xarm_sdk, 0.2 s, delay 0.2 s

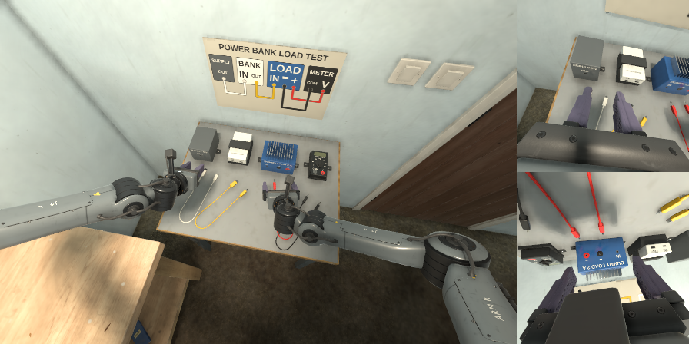R 560 -76 108, 77 2 -63, -3 100 0, 94. L 595 221 186, 75 -14 -65, -19 -98 0, 36. Base. Head 0 62. Camera 224 0 853, 47 0 -88, 0 -100 0
right.set_servo_cartesian([559.7, -75.5, 107.6, 179.9, 50.7, -178.6])
right.set_gripper_position(850)
left.set_servo_cartesian([594.8, 221.2, 186.4, -179.8, -49.8, -11.0])
left.set_gripper_position(327)
base.move(0.0, 0.0, 0.0)
head.move(0.1, 62.1)

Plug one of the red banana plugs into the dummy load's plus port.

right.set_servo_cartesian([559.3, -75.6, 73.7, 179.9, 50.7, -178.6])
left.set_servo_cartesian([595.2, 221.0, 153.4, -179.9, -49.8, -11.0])
base.move(0.0, -0.1, 0.0)
